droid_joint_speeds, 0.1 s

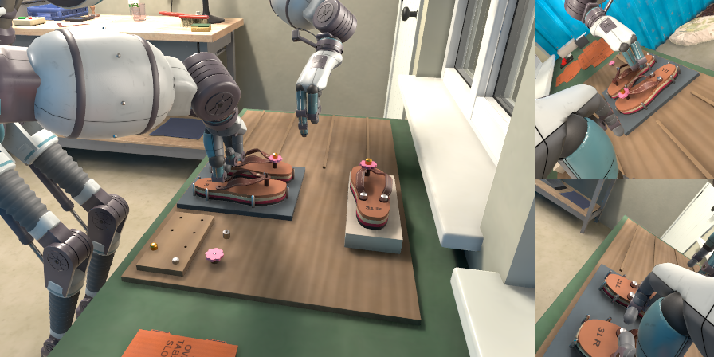R joints 101 59 -89 110 -77 52 132, 614 -170 56, 0 0 -100, 3 100 0, 4, tips 24 40 133, 27 75 135, 9 53 87. L joints 117 38 -102 86 123 -54 -64, 752 67 101, 1 -1 -100, 13 99 -1, 47, tips 21 -12 154, 21 -104 155, 9 -54 93. Torso joints 412. Base. Camera 880 -910 464, -21 86 -47, 97 23 0

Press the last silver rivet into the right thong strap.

[0.02, 0.00, 0.02, 0.00, 0.02, 0.03, 0.00, 0.97, 0.000, 0.000, 0.000, 0.000, 0.000, 0.000, 0.000, 0.000, 0.000, -0.01, -0.01, 0.00, -0.01, 0.01, 0.00, -0.01, 0.60, 0.000, 0.000, 0.000, 0.000, 0.000, 0.000, 0.000, 0.000, 0.000, 0.000, 0.000, 0.000, 0.00]
